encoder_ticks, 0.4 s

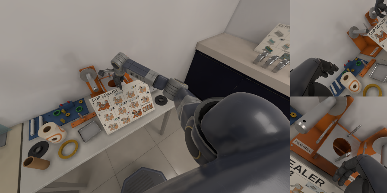R joints 27 65 -63 64 44 -78 29, 635 -180 269, -21 0 -98, 98 -2 -21, 21, tips 15 29 124, 24 65 125, 7 64 125, -10 40 66, -22 39 59. L joints 83 21 -14 127 74 -113 -36, 321 352 382, 32 -12 -94, -88 32 -34, 96, tips 15 12 123, 21 -106 124, 4 -106 125, -13 -107 122, -28 -104 102. Torso joints 702. Base. Head -33 50. Camera 98 -41 799, 54 -35 -77, -54 -84 0
2351,2793,1328,2775,2543,1156,2381,21,15,29,124,24,65,125,7,64,125,-10,40,66,-22,39,59,2994,2288,1887,3494,2892,760,1642,96,15,12,123,21,-106,124,4,-106,125,-13,-107,122,-28,-104,102,702,0,0,2048,1676,2620

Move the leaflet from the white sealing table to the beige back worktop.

2360,2768,1318,2786,2528,1169,2385,6,15,36,124,24,57,125,7,56,125,-10,40,66,-22,39,59,2994,2287,1887,3494,2892,760,1642,96,15,12,123,21,-106,124,4,-106,125,-13,-107,122,-28,-104,102,702,0,0,2048,1676,2620
